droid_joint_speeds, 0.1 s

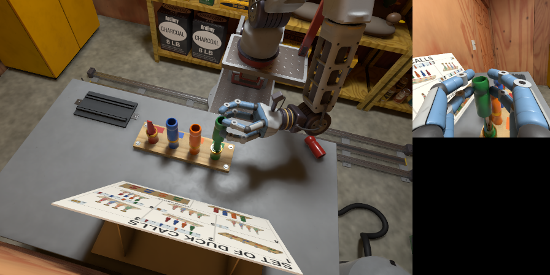R joints -24 39 122 -91 94 -100, 803 -46 1058, 40 -91 7, -90 -40 -15, 22, tips 19 -19 146, 18 19 147, -18 22 147, -18 -22 147. Torso joints 399. Camera 1188 -26 1583, -52 -8 -85, -26 96 6

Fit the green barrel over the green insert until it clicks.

[0.01, 0.02, -0.01, 0.02, -0.15, -0.23, 0.82, 0.000, 0.000, 0.000, 0.000, 0.000, 0.000, 0.000, -0.010, 0.000, 0.000, 0.000, 0.000, 0.000]
